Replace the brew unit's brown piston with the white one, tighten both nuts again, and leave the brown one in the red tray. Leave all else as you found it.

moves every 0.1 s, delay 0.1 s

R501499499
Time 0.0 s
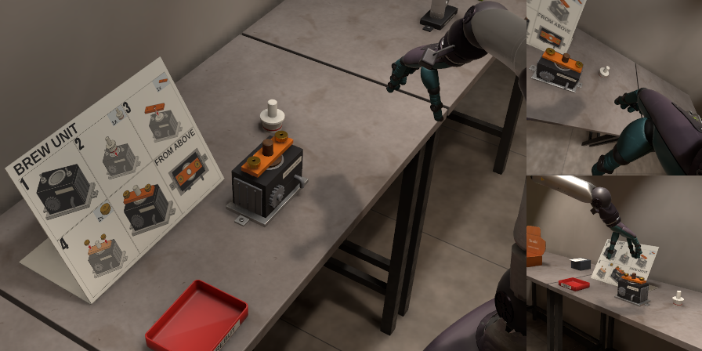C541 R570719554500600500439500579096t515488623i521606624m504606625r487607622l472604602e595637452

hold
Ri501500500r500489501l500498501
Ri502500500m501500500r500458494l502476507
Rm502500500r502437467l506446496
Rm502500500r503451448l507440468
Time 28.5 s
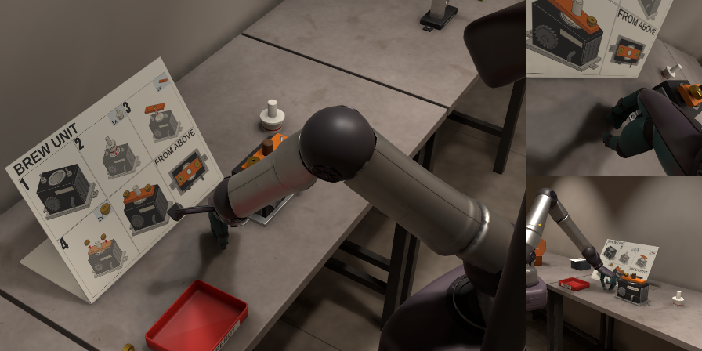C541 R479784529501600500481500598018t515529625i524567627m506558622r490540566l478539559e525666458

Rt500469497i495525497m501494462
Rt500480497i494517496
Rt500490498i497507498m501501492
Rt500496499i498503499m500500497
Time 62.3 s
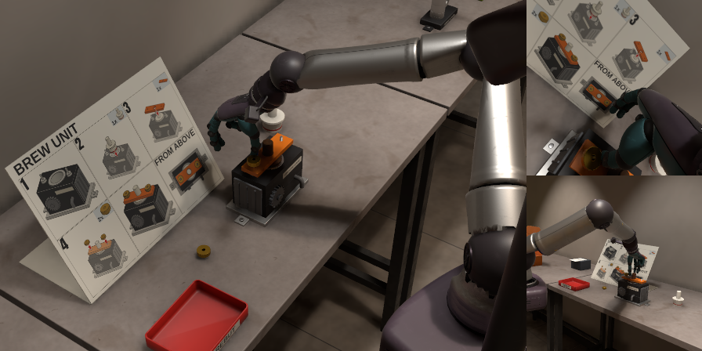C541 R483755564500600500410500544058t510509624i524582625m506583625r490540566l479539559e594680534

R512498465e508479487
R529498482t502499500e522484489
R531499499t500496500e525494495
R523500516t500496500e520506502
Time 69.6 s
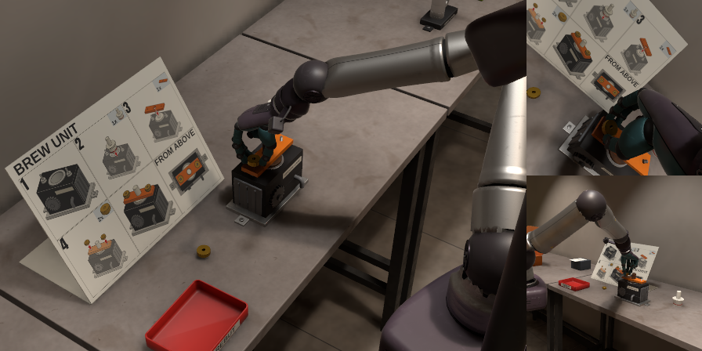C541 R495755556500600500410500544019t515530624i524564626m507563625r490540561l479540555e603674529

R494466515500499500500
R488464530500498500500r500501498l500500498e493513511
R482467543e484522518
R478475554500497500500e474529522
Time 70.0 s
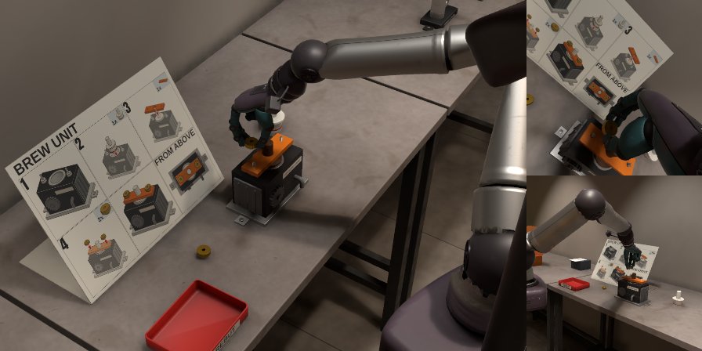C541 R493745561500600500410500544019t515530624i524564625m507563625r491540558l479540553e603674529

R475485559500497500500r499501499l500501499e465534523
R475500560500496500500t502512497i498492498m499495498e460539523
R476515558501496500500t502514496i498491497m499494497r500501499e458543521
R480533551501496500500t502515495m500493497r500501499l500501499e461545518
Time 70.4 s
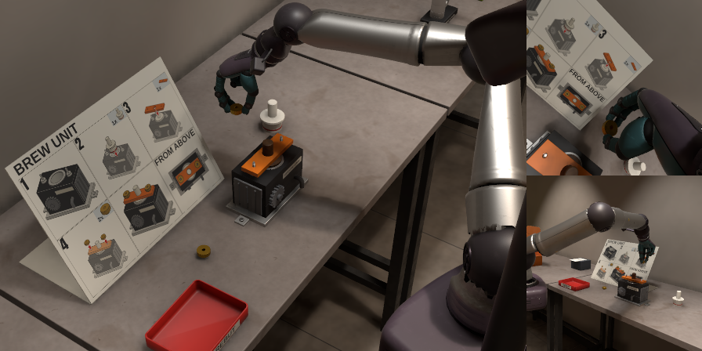C541 R485738579500600499409500540019t515530624i524564626m506563625r490541557l479541552e593684536

R483547543501497500500e465547515
R488557532501497500500m500495498r500501499
R491563523501497500500
R494567515501497500500
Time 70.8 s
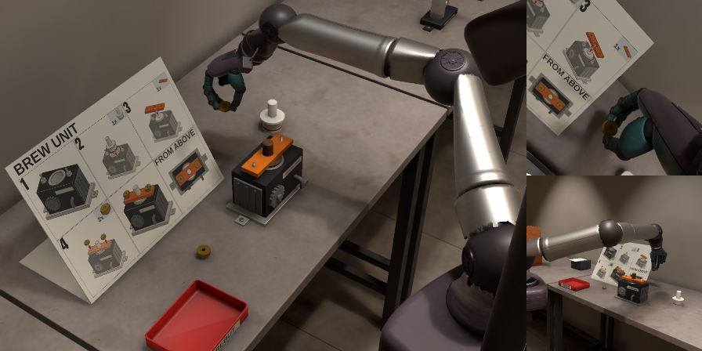C541 R479751595500600499407501537018t516530624i524564625m506562624r490542556l478542551e581699542

R496568510
R498563505501498501500e494539505
R500555502e497535504
R501542500
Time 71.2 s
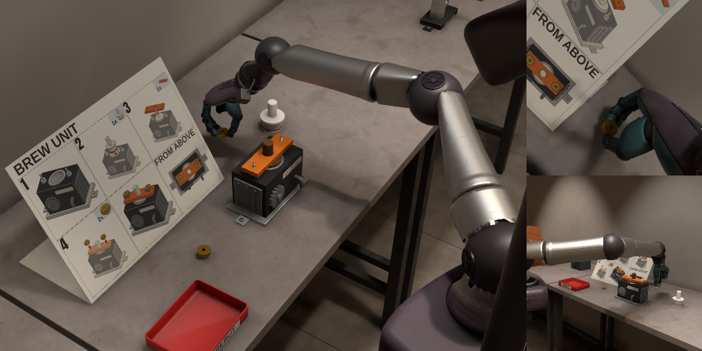C541 R477774599501600500406501534018t516530624i524564625m506562624r490543556l478542551e577712544

R501529499500500500500t500510498i499493498m500497499
R501516499
hold
hold
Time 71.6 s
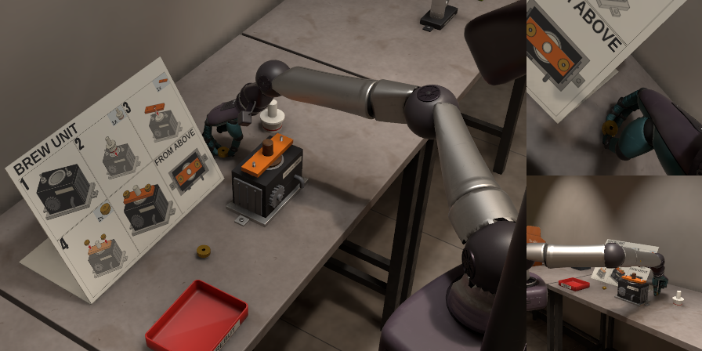C541 R477785599500600500406500533019t515529624i524564625m506562625r490543556l478542551e577719545

hold
Rt500505498i500497499m500498499
R501500499500499500500t500499500i500499500m500499500
Rt500498500i500502500m500502500
R501498499500500500500t500496500i500504500m500504500
R501487499t500490500i500511500m500512500r500499502l500499501
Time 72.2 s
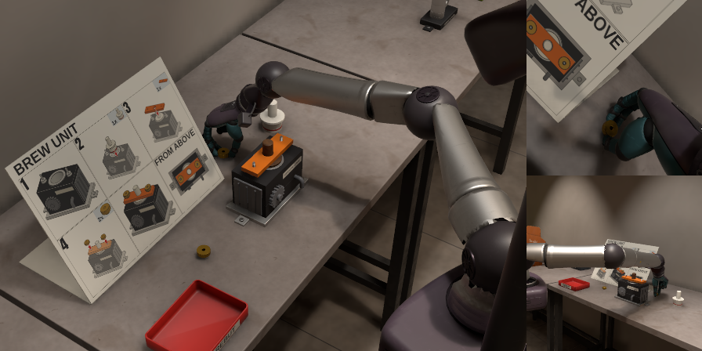C541 R477786599500600500405500532021t515527624i524565625m506563625r490543556l478542551e576719545

R501473499500502500500t500485500i500516500m500517500r500498506l501497503
R503455495501503500500r500499505l500499504
R507443491500505500500t500494500i500506500m500507500r500499503l500499503e513464497
R512437483500506500500r500500502l500499505
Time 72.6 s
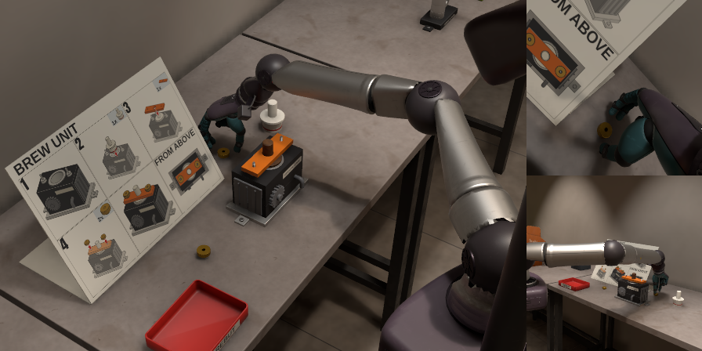C541 R477779599500600500406500534051t515514624i524580625m506579625r490541560l478540554e577715544

R517437476500508500500r500500502
R523441469500509500500r500500502l501500504
R527446464500509500500r500500502e536446483
R532453459500509500500r500500502e539448479
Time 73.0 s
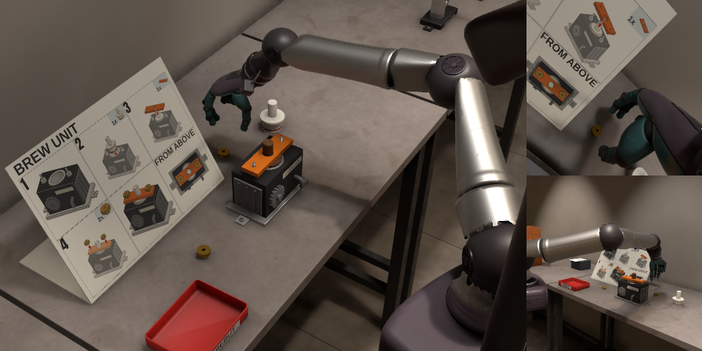C541 R482759593500600501409500542054t515512624i524581625m506581625r490541563l478539559e586698542

R534459455499509500500r500500502
R537469450499509500500
R537480449499508500500
R532498456499506500500e528467473
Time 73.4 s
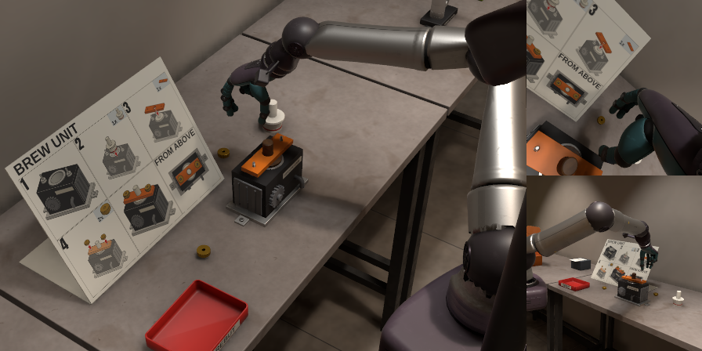C541 R493745579500600501414499551054t515512624i524581625m506581625r490541565l479539560e599680534

R524515467499504500500e517481483
R514533481e506496496
R507542491e497505504
R502539496e493508508
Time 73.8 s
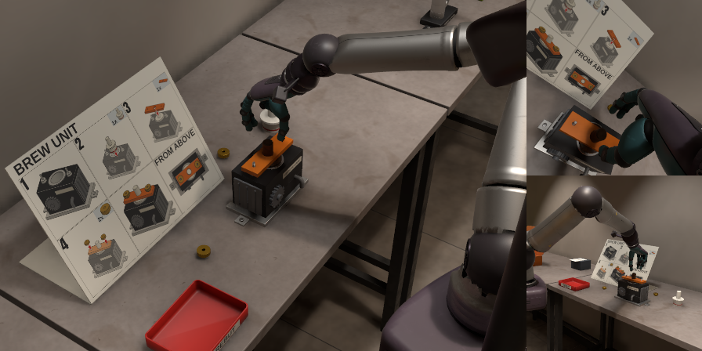C541 R501747567500600500417499556054t515512624i524581625m506581625r490541566l479539560e607671526

R501529498e493508507
R501516499e496504504
Re497503502
hold
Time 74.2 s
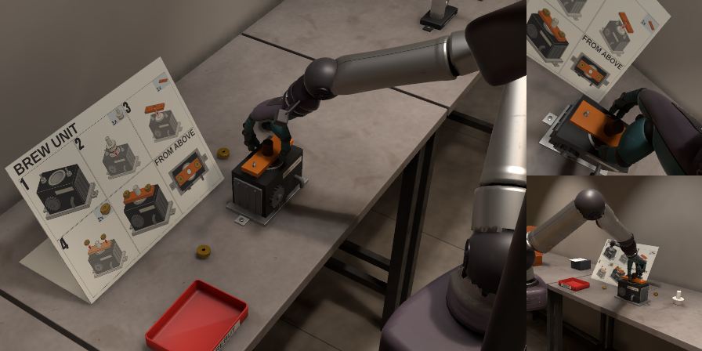C541 R502758566500600500417500556054t515512624i524581625m506581625r490541566l479539560e605673528

hold
hold
Rt500506500i500494500m500495500
Rt500512500i500488500m500489500
Rt500512500i500488500m500489500
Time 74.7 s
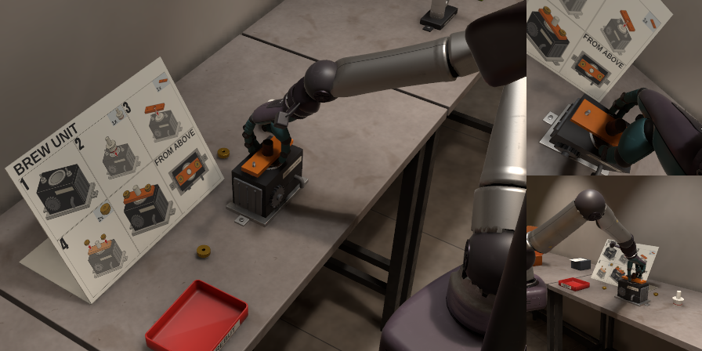C541 R502759566500600500417500556051t515514624i524580626m506580625r490541566l479539560e605673528

Rt500501500i499499500m500499500
Rt501506499i499498499m500499499r500500499l500500498
R501498499t501515496i499494498m500495498r500500497
R500491499t502520495i499490498m500492498l501500497
R500481499t501518496m500492498r500500497
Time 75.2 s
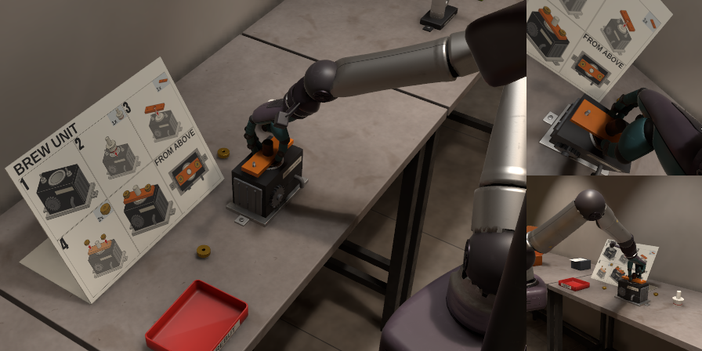C541 R502759566500600500417500556036t515522624i524573625m506573625r490541564l479539558e605673528

R500466499t501519495i499487497m500489497r500500497l501500497e506492493
R501456500e508491492
R505456506r499500497l500500498e511494493
R511464514t502520495i499489498l500500498e512500497
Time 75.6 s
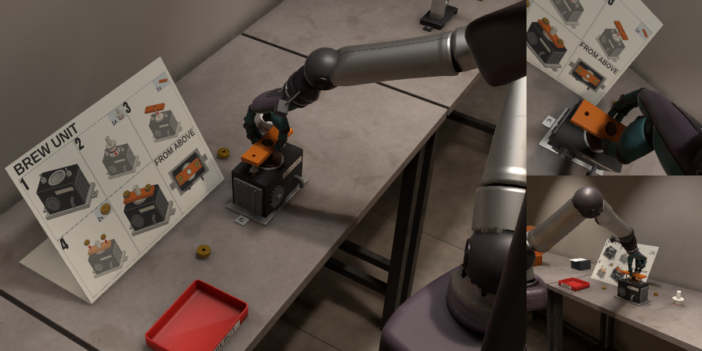C541 R502750566500600500417500556035t515522624i524572625m507572625r491540561l480539555e606671526

R520479528500500499500r500501497l500500498e516511504
R528493541e518520510
R533507549r500501498l500501498e519527514
R535516552e518531515
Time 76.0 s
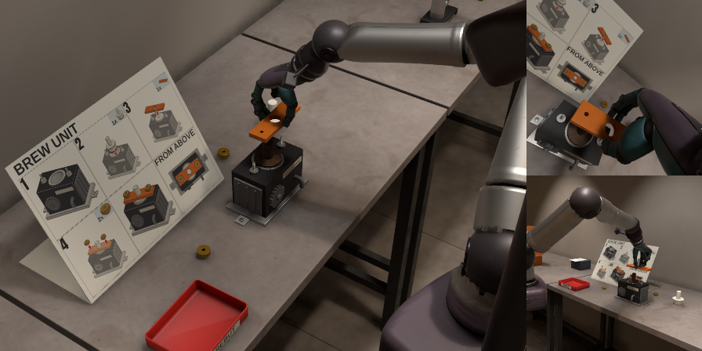C541 R507742574500600500417500556035t515522624i524572625m507572625r490541558l479539553e611673527

R534523550e515533515
R533528549r499502499l500501499e513536515
R532534546e511537515
R530538544e509539515
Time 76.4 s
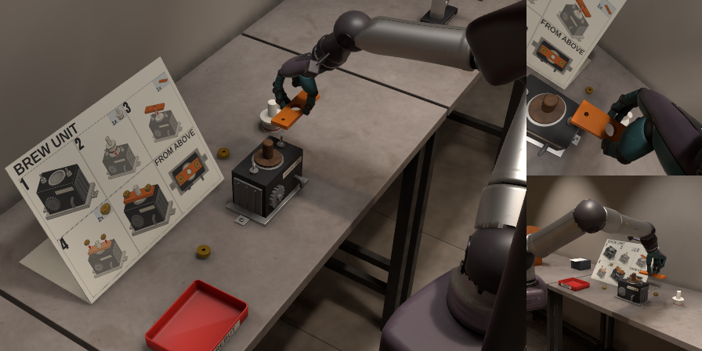C541 R518748591500600500417500556035t515522624i524572625m507572625r490542556l478541551e616684532

R528543541e505539515
R525547537e504540513
R522552531e502540512
R518555525e500540511
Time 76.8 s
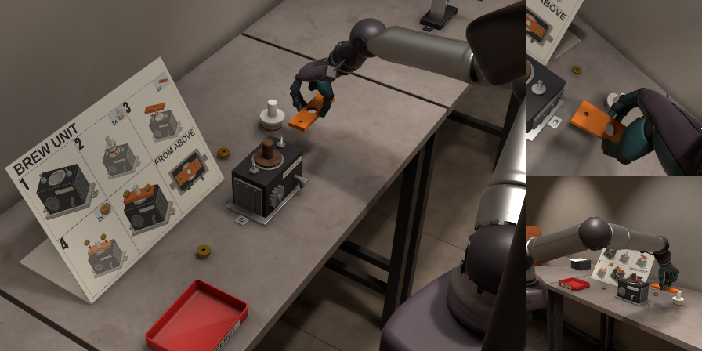C541 R527762605500600500417501556035t515522624i524572625m507572625r490543556l478541551e619697537

R512552517e498534509
R508546510e498529507
R504536504e498522505
R501525501
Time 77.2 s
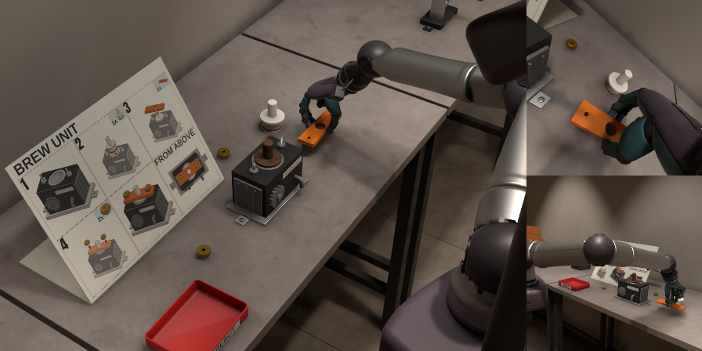C541 R532779613500600499417501556035t515522624i524572625m507572625r490543556l478541551e619708540

R500515499
hold
Rt503520495m499490497
hold
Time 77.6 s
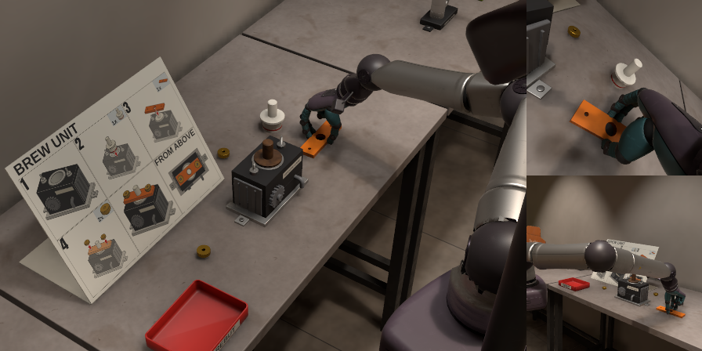C541 R532786613500600500417500556034t515522624i524572625m507572625r490543556l478541551e618712541

hold
Rt501510498i499495499m500495499
Rt499500500i501500500m501500500
Rt499498500i500502500m500502500
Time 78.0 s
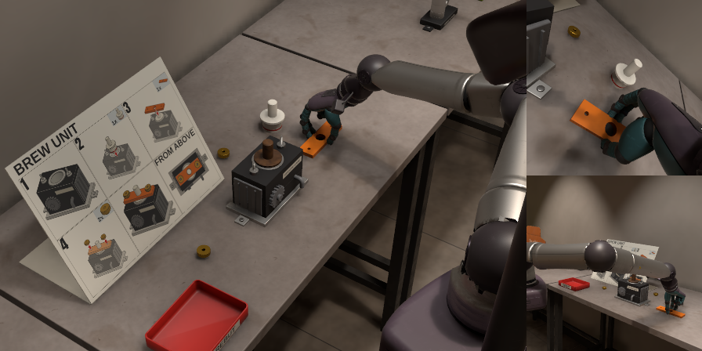C541 R532786613500600500417500556035t515522624i524572625m506572625r490543556l478541551e618712541

R500498499t500497500i500505500m500505500
R499488498t500493500i500509500m500509500r500499502l500499501
R498475496t500493500i500510500m500506500r501497503l501498505
R492461487500498500500i499505500r500499505
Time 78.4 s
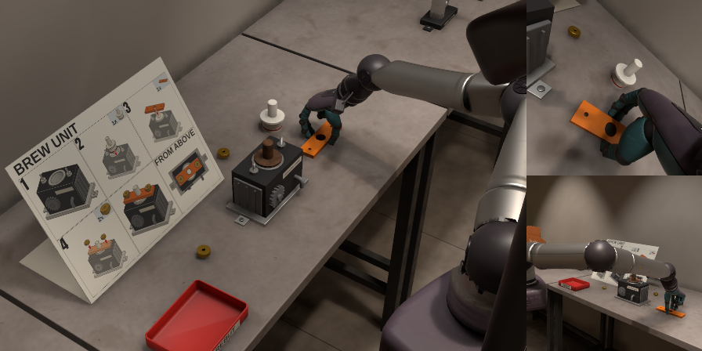C541 R532786613500600500417500556045t515517624i524577625m507578625r490543556l478541551e618712540

R485453476500496500500t500498500i499501500r500499503e503473493
R477451464500494500500i500499500r500500502l500500502
R474452458500492500500i500499500r500500502l500500502
R471455454500491500500r500500502
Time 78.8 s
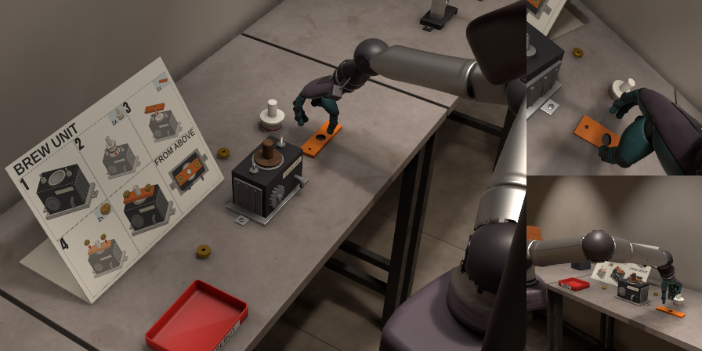C541 R528772607500600500415500553054t515512624i524582625m507580625r490541561l479539556e619703538

R470458452500491500500r500500502l500500502
R468461450500491500500r500500502e494474492
R468462449500491500500r500500502l501500502e493477493
R467464448500491500500r500500502
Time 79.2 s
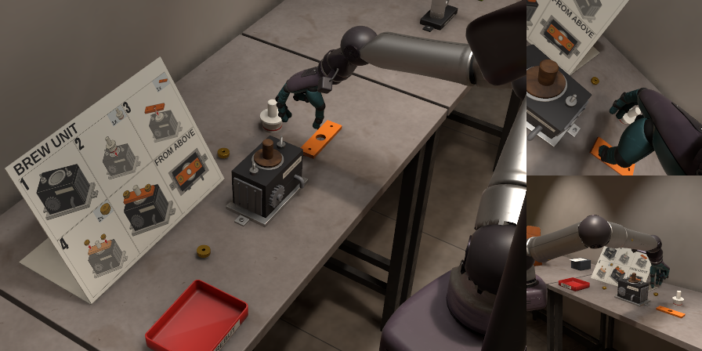C541 R518758592500600501410500545053t515512624i524581625m507580625r490541563l478539558e618692535

R468466449499491500500
R469470451499492500500r500499501
R472475455499494500500
R479487466e490488496
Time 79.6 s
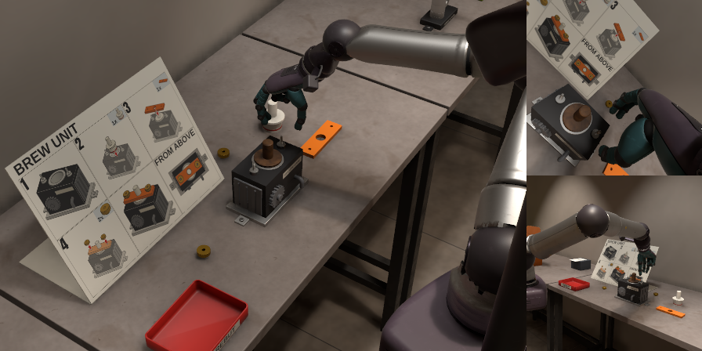C541 R508747575500600500406500535053t515512624i524581625m507580625r490541565l479539560e615685533

R487500478500498500500
R494518489
R498531496
R500533498
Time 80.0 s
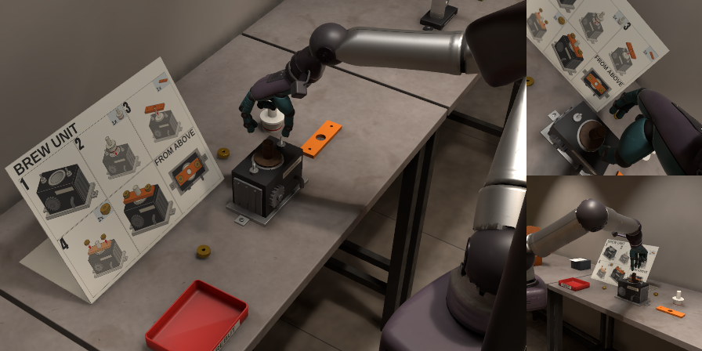C541 R502745567501600500405501532053t515512624i524581625m507580625r490540566l479539560e612682532

R501526499
R501515498
hold
R500502499
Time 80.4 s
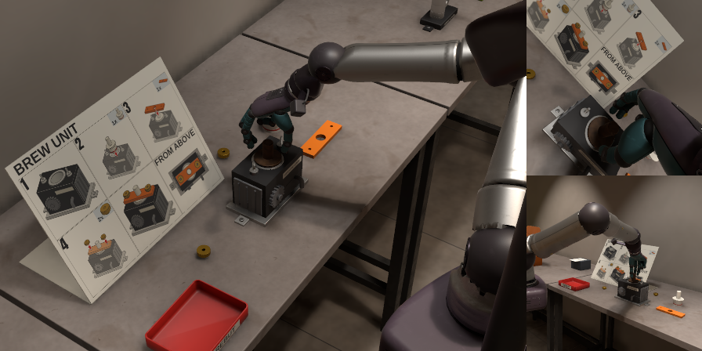C541 R502755566501600500405501532053t515512624i524581625m507580625r490540566l479539560e611684533

hold
hold
hold
R501499499500499501500t500512500i500488500m499489500
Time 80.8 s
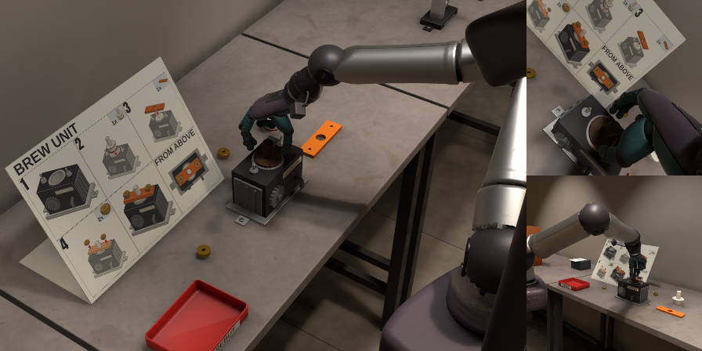C541 R502756566501600500405501532053t515512624i524581625m507580625r490540566l479539560e611684534

hold
Rt500511500i500488500m500489500
R501499500500500500500t500510500i500488500m500489500
Rt500509500i500489500m500489500
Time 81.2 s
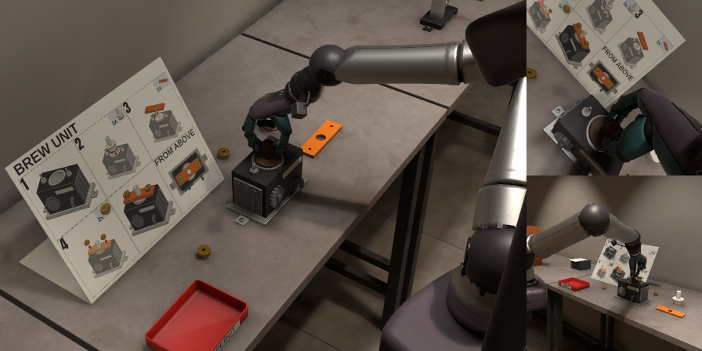C541 R502755566500600500405500531028t515525624i524568625m506568625r490540566l479539560e611685534

Rt500509500i500494500m500495500
Rt500499500i500499500m500501500
Rt501508497i499495498m500497498r500500499l500500499
R500500499t502518493i498490496m500492496r500500497l500500497
Rt503524491i498487495m499489495
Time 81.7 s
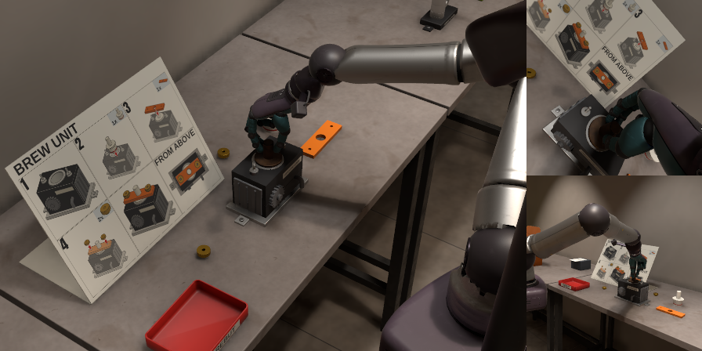C541 R502755567500600500405500531016t515530624i524561626m506562625r490540566l479539559e611685534

Rr500500497l501500497
R500498499i497487496m499489496r500500497
R500490499i497487495l501501498
R500479499500501500500r500500497l500500498e502495497
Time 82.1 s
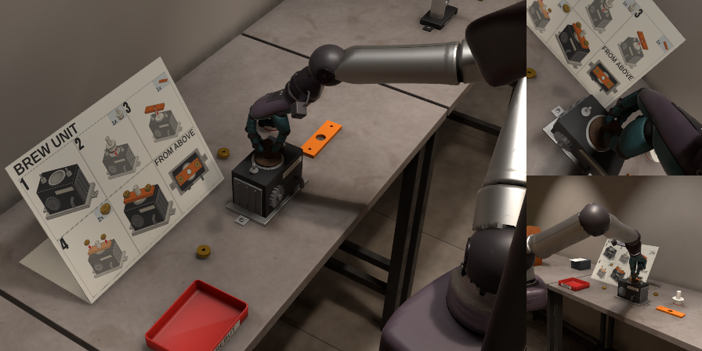C541 R502755567500600500405500531013t515532624i524560625m505560624r490540562l479539556e611685534

R501462498e503489493
R500449495500502500500r500501497l500500498e502482489
R496446483500504500500e498473484
R490452470500506500500
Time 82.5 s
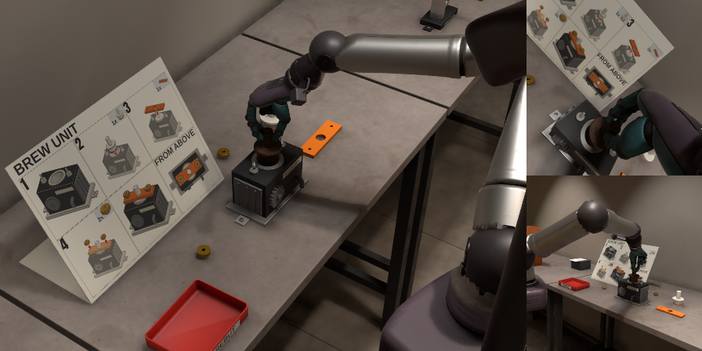C541 R502746566500600500405500533013t515532624i524560625m505559624r490540559l479539553e612681532

R484466454500508500500r499501499l500501499
R480480443500509500500
R478493437500511500500e477456467
R478501436500512500500t502523491i497487495r500501499l500501499
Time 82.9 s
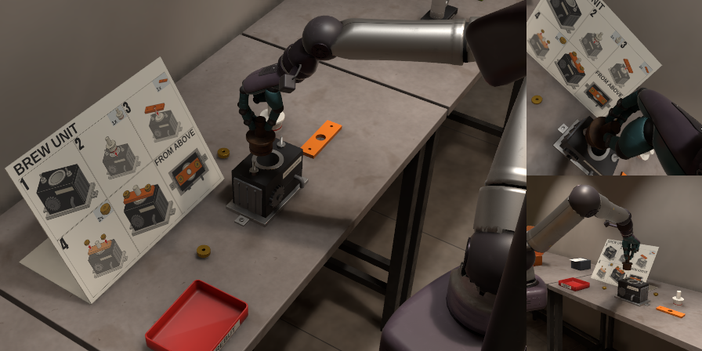C541 R497733554500600500408500540013t515532624i524560625m505559624r490541557l478541552e609669524

R478508435500513500500
R478512436500513500500
R478515436500513500500e457467461
R479517437500514500500e456475464
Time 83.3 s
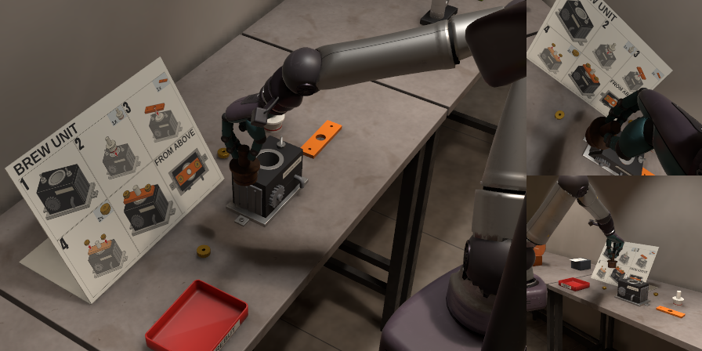C541 R490735533500600500415500553013t515532624i524560625m505560625r490542556l478542551e598654511

R479518438500514501500e455482470
R480520438500514501500e453489475
R480522439500514501500e452496483
R480524440500514500500
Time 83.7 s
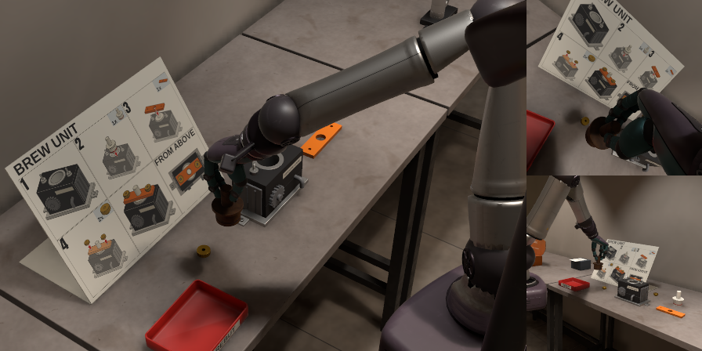C541 R482741512500600500424500565013t515532624i524560625m505560625r490542556l478542551e583647500

R480526440500513500500
R480527441500512500500
R481529442500510500500e442519495
R483530446500509500500e443522494
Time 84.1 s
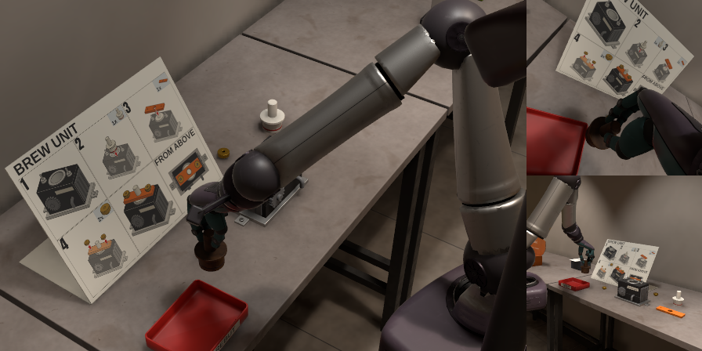C541 R475750493500600500435500576013t515532624i524560625m505560625r490542556l478542551e566649497

R487528458500507501500e452522495
R492524470
R496516484
R499508493500501500500
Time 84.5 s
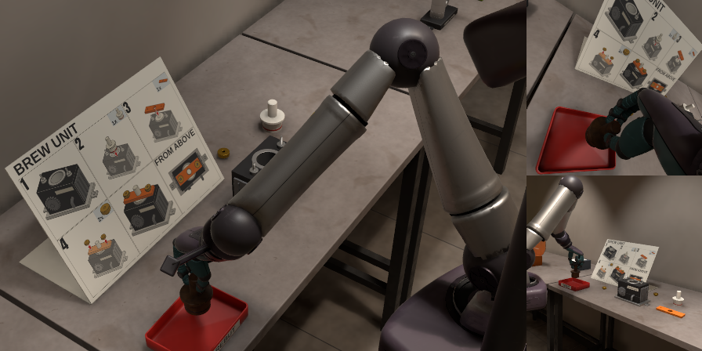C541 R470759478500600500441500581013t515532624i524560625m505560625r490542556l478542551e550656495

Rt502522492i497486495m501490495r500501500
hold
hold
hold
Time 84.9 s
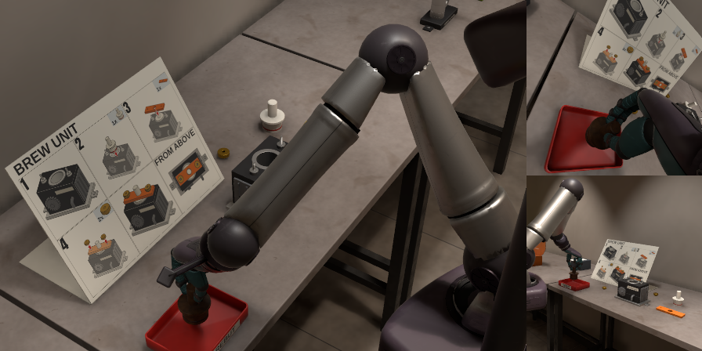C541 R469762476500600500442500582013t514532624i524560625m506560625r490543556l478542551e547657495

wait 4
R502507500
R502516500
R502523500
R502525500
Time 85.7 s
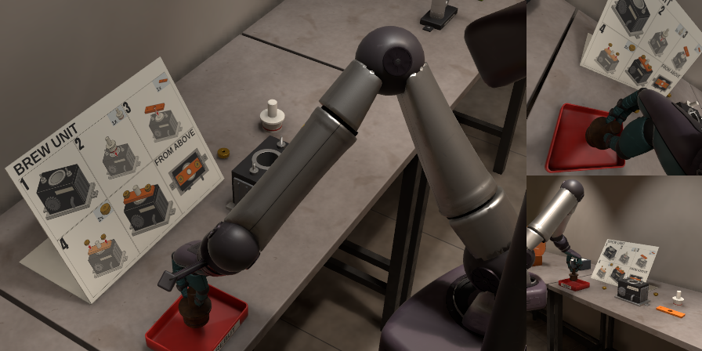C541 R470765476500600500442500582013t514532624i524560625m506560625r490543556l478542551e546658495

R502522500
R502517500
hold
hold
